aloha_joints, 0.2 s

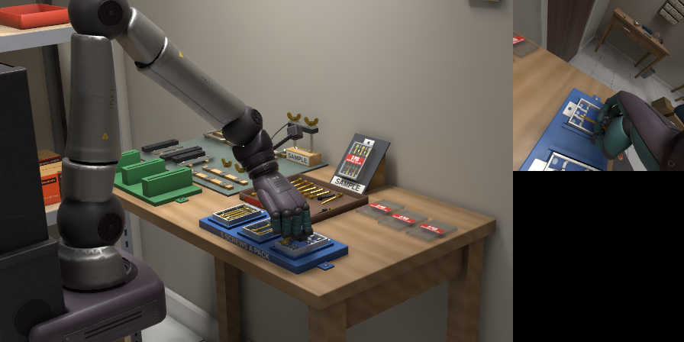R joints -6 10 -13 123 -43 49 120, 402 -136 34, 11 5 -99, -8 -100 -6, 0, tips 18 37 106, 19 53 108, 7 44 65, -10 42 57, -22 41 52. Torso joints 482. Base. Camera -537 -1192 653, 60 74 -32, 77 -64 -4
[-0.113, 0.170, -0.231, 2.154, -0.758, 0.860, 2.099, 0.00, 0.018, 0.037, 0.106, 0.019, 0.053, 0.108, 0.007, 0.044, 0.065, -0.010, 0.042, 0.057, -0.022, 0.041, 0.052, 0.482, 0.000, 0.000, 0.000]

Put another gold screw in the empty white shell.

[-0.115, 0.181, -0.232, 2.159, -0.765, 0.850, 2.117, 0.00, 0.018, 0.041, 0.104, 0.020, 0.050, 0.106, 0.007, 0.045, 0.065, -0.011, 0.043, 0.057, -0.021, 0.041, 0.052, 0.482, 0.000, 0.000, 0.000]
